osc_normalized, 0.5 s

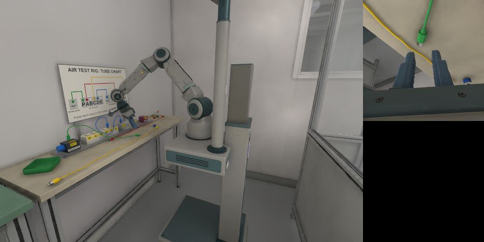R 493 50 76, -18 -36 -91, 89 -45 1, 23. Base. Camera -229 847 376, 42 -87 -25, -90 -43 -1

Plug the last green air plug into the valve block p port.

[-0.046, -0.073, -0.246, -0.007, -0.008, -0.377, 0.58, 0.000, 0.000, 0.000]
